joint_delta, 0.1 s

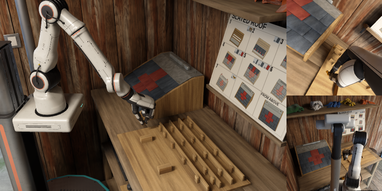R joints 15 13 133 76 27 -122, 545 -21 85, 1 2 -100, 91 41 2, 0, tips 21 57 175, 24 75 178, 9 64 89, -14 60 80, -31 59 72. Torso joints 575. Base. Camera 689 -1356 928, -9 88 -46, 100 8 -4

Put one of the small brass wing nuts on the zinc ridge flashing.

R499487454341540689500t504531486i505469484m500499500r500500500l501500500 B500500500
